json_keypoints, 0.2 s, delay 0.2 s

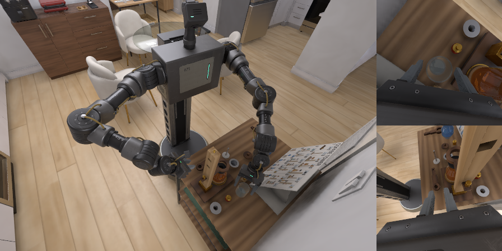R 485 -250 212, -5 70 -71, 100 8 1, 24. L 684 -39 74, 20 -37 -91, -88 -47 0, 78. Base. Camera 795 -466 953, -54 34 -77, 52 86 2
{"right": {"points": [491.4, -333.5, 297.6, 463.5, -251.4, 211.9, 507.2, -248.0, 212.1]}, "left": {"points": [659.6, 4.9, 182.9, 640.3, -62.3, 73.7, 726.7, -16.2, 74.0]}, "base": [0.0, 0.0, 0.000]}

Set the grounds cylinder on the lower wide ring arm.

{"right": {"points": [491.5, -333.6, 297.4, 463.6, -251.5, 211.6, 507.3, -248.1, 211.9]}, "left": {"points": [659.8, 5.3, 175.6, 652.6, -55.6, 66.5, 715.2, -22.1, 66.8]}}
